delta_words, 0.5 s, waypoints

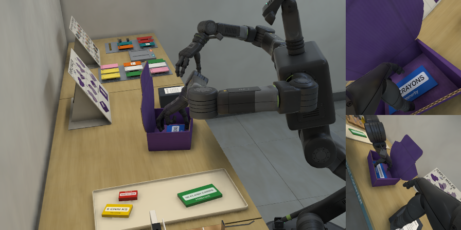R 21 660 2059, -13 98 -12, -75 -18 -64, 96, tips 15 -12 123, 23 104 125, 6 106 125, -10 40 66, -22 39 60. L -59 803 1798, 0 100 0, 100 0 -7, 88, tips 15 4 124, 24 -97 125, 7 -103 125, -10 -40 64, -22 -40 58. Base. Camera 1643, -3 38 92, 100 8 0

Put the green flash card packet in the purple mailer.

R right 1 tipaway 0t500501500i500502500m500500500r500500501l501500500 L left 3 up 75 near 42 cw 3 close 3t500501500i499500500m500506500r500500502l501501502 B500500500
